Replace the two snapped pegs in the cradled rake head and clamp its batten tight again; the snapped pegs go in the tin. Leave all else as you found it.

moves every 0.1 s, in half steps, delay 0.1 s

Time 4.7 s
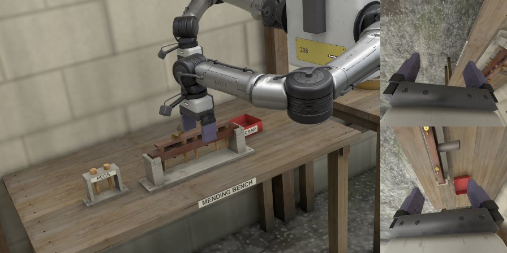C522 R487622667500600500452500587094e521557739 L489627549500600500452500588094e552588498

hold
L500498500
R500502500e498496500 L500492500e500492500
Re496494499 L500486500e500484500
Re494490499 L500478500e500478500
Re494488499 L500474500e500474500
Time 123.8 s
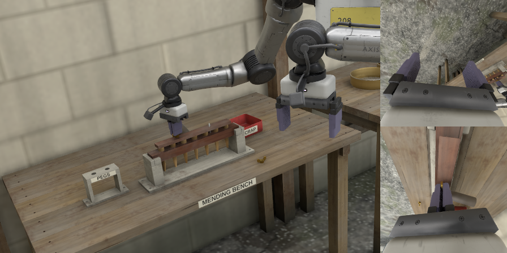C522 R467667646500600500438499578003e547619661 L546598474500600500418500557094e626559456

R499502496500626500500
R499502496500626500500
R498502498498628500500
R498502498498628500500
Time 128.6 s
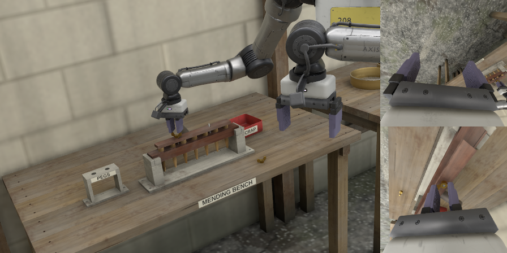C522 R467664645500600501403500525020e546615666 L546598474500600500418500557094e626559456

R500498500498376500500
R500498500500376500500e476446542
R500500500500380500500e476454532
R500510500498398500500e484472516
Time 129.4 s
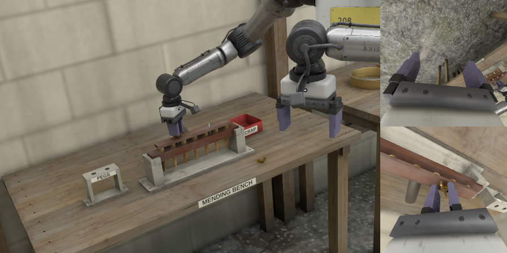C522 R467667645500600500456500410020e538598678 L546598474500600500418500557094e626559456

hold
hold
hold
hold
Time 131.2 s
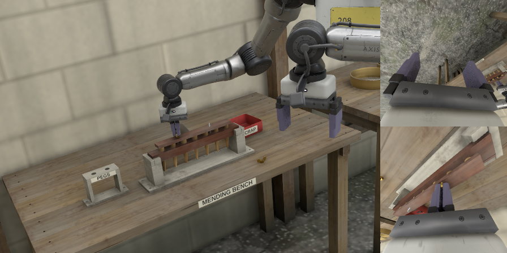C522 R467667646500600500401500511003e545614666 L546598474500600500418500557094e626559456

R498500498500624500500
R500500498500624500500e507548424
R500500498502624500500
R500500498500626500500
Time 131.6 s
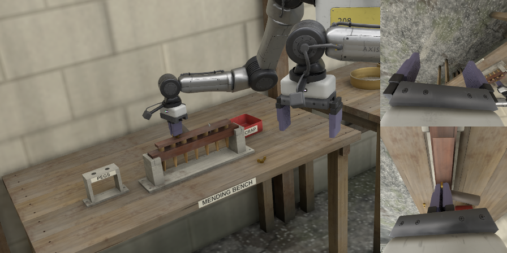C522 R467667646500600500446500584003e548624653 L546598474500600500418500557094e626559456

R498500500500626500500
R498500498500624500500
R498500498500624500500
R498500498500624500500
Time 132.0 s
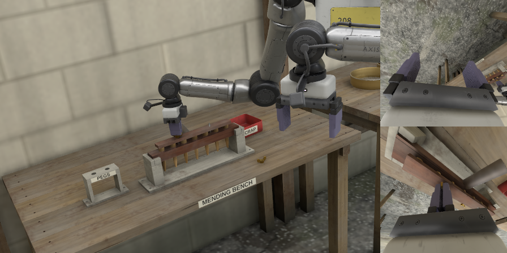C522 R467667646500600500532500595003e547632636 L546598474500600500418500557094e626559456

R498500498500624500500
R498500498500624500500
R498500498500626500500
R497500496500624500500
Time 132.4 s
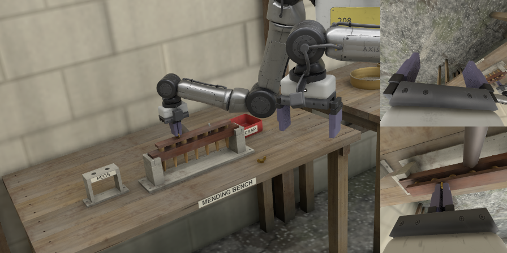C522 R467667646500600500594500535003e543634619 L546598474500600500418500557094e626559456

R497500496500624500500
R496500499500624502500
R496500499500626502500
R496500499500624500500
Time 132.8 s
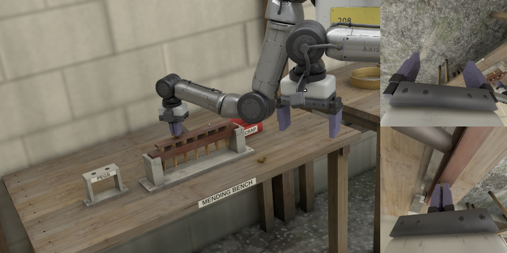C522 R467667646500600500586500449003e535632601 L546598474500600500418500557094e626559456

R496500499500624500500
R496500499500624500500e449464443
R496500501502626500500
R496500501502624500500
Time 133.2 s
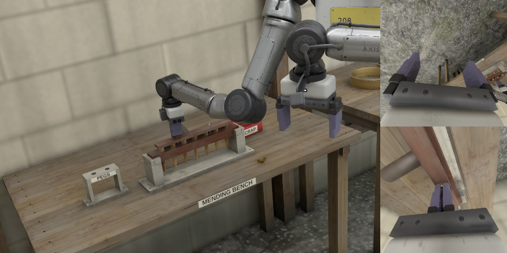C522 R467667646500600500515500401003e524626588 L546598474500600500418500557094e626559456

R496500501500616500500
R496498503500606500500e427428456
R496498503500594500500e411408456
R496498501500578500500e423414471
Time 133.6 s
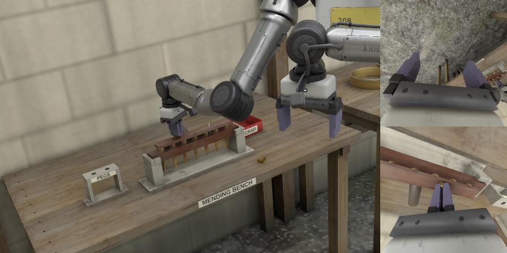C522 R467667646500600500439500421003e513615578 L546598474500600500418500557094e626559456

R498500500500548500500
hold
R498500502498510502500
hold
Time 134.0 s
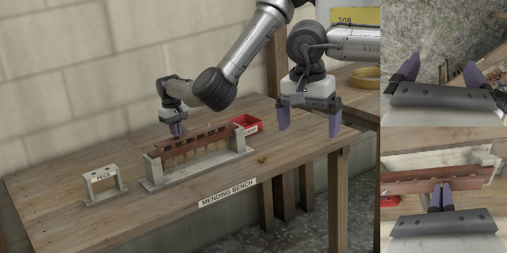C522 R467667645501600500416501445004e503605574 L546598474500600500418500557094e626559456

hold
R498498500500504500520
R498498500500500500500
hold
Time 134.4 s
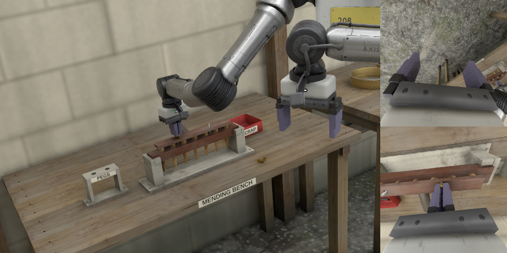C522 R467667645500600500416500445004e503604574 L546598474500600500418500557094e626559456

hold
hold
hold
hold
